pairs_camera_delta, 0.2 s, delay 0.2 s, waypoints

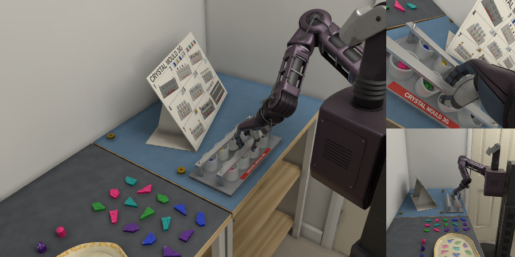R 170 55 1126, 4 84 55, -80 -30 52, 29, tips 13 19 104, 20 60 106, 6 60 105, -9 35 51, -18 33 46. Base. Camera 759, -6 -82 -57

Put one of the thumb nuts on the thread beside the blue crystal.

position x=-1 y=-12 z=-9 rotation rx=+0.8 ry=+0.0 rz=-0.2 grip=+1 thumb thumb_x=+0 thumb_y=+0 thumb_z=+0 index index_x=+0 index_y=+0 index_z=+0 middle middle_x=+0 middle_y=+0 middle_z=+0 ring ring_x=+0 ring_y=+0 ring_z=+3 little little_x=+1 little_y=+0 little_z=+3
